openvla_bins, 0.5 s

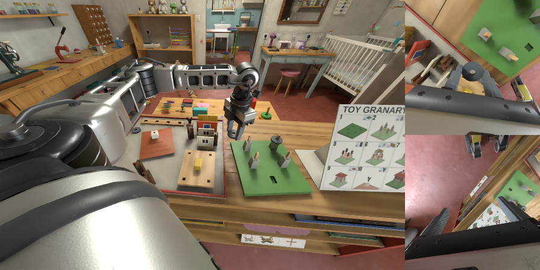R 362 75 59, 0 73 68, -73 -47 50, 110. L 119 -9 514, -1 74 68, 42 62 -66, 45. Base. Head 43 43. Camera 480, 0 -73 -68

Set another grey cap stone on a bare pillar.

128 128 128 128 128 128 255 182 123 141 128 129 128 81 128 128 128 128 128
